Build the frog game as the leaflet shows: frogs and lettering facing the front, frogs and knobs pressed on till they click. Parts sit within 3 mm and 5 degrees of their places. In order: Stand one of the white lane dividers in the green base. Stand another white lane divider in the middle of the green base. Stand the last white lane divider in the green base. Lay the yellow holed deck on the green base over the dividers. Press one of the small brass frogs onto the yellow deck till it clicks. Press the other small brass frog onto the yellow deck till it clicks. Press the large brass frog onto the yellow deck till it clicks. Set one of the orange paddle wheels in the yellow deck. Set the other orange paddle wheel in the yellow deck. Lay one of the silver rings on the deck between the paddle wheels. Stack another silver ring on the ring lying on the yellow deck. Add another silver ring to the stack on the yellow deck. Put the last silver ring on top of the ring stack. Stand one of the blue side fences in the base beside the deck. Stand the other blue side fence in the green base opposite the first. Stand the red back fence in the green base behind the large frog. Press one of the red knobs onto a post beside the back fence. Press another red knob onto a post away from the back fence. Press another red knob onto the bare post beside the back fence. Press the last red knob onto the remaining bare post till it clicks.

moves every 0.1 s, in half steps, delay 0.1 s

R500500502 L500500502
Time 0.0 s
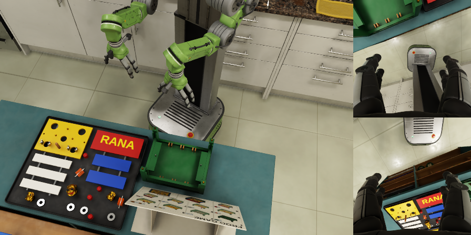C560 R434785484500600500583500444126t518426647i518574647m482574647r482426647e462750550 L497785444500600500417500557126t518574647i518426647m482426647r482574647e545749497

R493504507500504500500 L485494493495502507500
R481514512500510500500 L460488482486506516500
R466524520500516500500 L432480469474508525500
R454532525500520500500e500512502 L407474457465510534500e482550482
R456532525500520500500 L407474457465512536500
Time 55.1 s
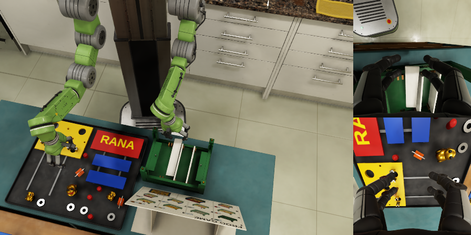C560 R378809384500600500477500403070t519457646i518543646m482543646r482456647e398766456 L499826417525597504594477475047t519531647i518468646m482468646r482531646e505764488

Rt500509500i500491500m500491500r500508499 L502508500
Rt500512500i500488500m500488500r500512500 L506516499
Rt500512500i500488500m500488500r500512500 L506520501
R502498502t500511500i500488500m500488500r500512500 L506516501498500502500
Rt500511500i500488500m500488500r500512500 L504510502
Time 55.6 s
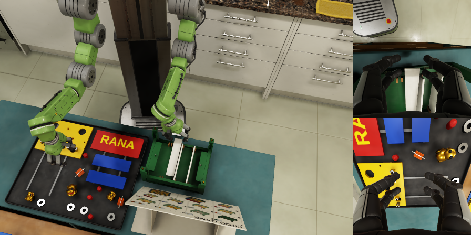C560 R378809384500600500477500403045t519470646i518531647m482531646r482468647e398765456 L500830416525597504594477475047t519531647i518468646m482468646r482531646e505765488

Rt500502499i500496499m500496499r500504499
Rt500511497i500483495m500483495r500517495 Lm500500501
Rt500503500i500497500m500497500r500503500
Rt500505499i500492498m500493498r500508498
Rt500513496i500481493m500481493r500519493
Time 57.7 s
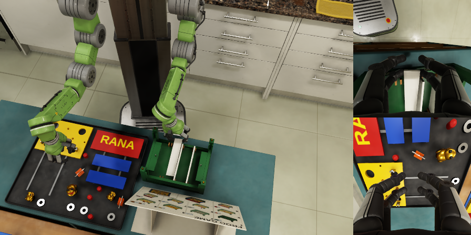C560 R378809384500600500477500403024t519480647i518520647m482520646r482480647e398765456 L500831416525597504594477476014t519516644i518486643m482476646r482524647e505765488

L501498508502500500500t500496498i500507497
L503498514t500494499i500506499m500523492r500477492
L506496523502500498500t500510505i500486507m500488506r500511506
L507494529502500498500t500510505m500485507r500515507
L507494533502500498500m500486505
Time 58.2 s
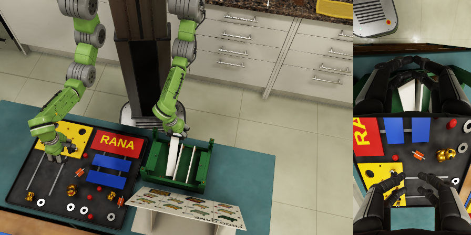C560 R378809384500600500477500403024t519480647i518520647m482520646r482480647e398765456 L501830420525597505594476476006t519513644i518490643m482491643r482509643e506764492

L507494533502500498500
L507496527
L504496520502500500500m500500501r500500501
L503498512
Lm500501500r500499500
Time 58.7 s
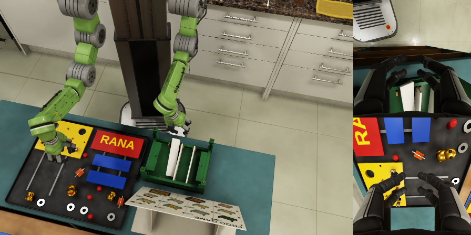C560 R378809384500600500477500403024t519480647i518520647m482520646r482480647e398765456 L503829426526596506594476475021t519519647i518481646m482480647r482520647e508763496

hold
L500498502
L500494500t500503500i500497500m500497500r500503500
L499472492t500508500i500491500m500491500r500509500
L499452474502498500500t500511500i500488500m500488500r500512500
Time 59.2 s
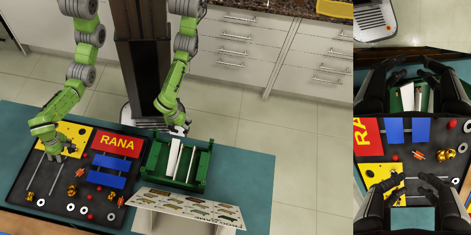C560 R378809384500600500477500403024t519480647i518520647m482520646r482480647e398765456 L503827426526596506594476475027t519522647i518479646m482479647r482521647e508762496

L499458432502494500500t500509500
L499476390504490502500
L499492369504488502500
L497502374502488502500
L499522412500492502500
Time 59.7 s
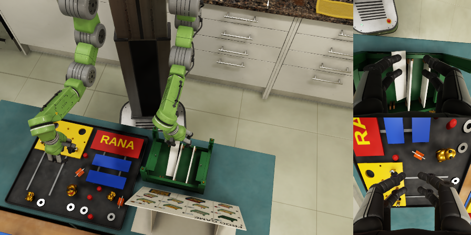C560 R378809384500600500477500403024t519480647i518520647m482520646r482480647e398765456 L502822399525596512596477483046t519531647i518469646m482469647r482531647e501760467

L499536456
L501534490
L500522502
L500512504
L500508502
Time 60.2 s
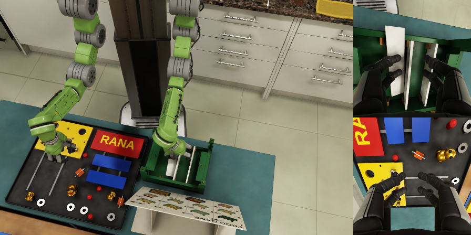C560 R378809384500600500476500403024t519480647i518520647m482520646r482480647e398765457 L502828393524596512596478484046t519531647i518469646m482469646r482531647e501762461

hold
L502504502
Lm500498501
Lm500497501
hold
L501502510
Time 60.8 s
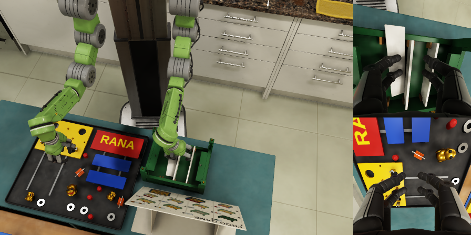C560 R378809384500600500477500403024t519480647i518520647m482520646r482480647e398765456 L502829392524596512596478484046t519531647i518469646m482471646r482531647e501762461

L504502516m500496501
L504502524
L505500530
L505500534502500500500m500495501
L506500536m500494502
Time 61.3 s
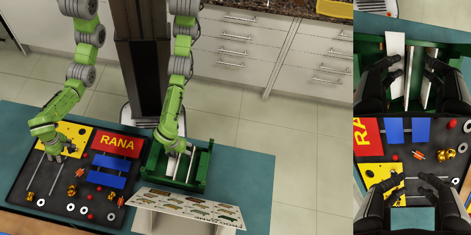C560 R378809384500600500477500403024t519480647i518520647m482520646r482480647e398765456 L502828397524596511596478484046t519531647i518469646m482471646r482531647e502763466

L505502534
L505502530
L505502526m500494501
L502504520m500493501
L501504512
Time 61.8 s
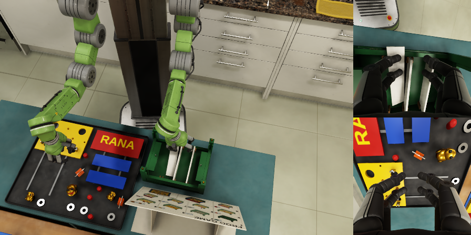C560 R378809384500600500477500403024t519480647i518520647m482520646r482480647e398765456 L503828403524596511596478484046t519531647i518469646m482471646r482531647e503763472

Lm500493501
Lm500492502
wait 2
L501492506t500504500i500496500m500487501r500504500e500490498
Re500498500 L501478506t500510500i500490500m500480500r500510500e500482500
L500470504t500515500i500485500m500475498r500515500
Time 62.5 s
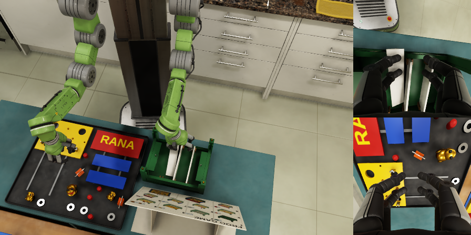C560 R378809384500600500477500403024t519480647i518520647m482520646r482480647e398764456 L504826404524596512596478484049t519533647i518467646m482463648r482533647e503761472

L500470500t500517500i500482500m500484499r500518500
L499478492498494498500t500518500i500481500m500489500r500519500
L498490482498490498500t500518500i500481500m500490500r500519500
L496498476498488498500t500516500i500484500m500489500r500516500
L495498472496486498500
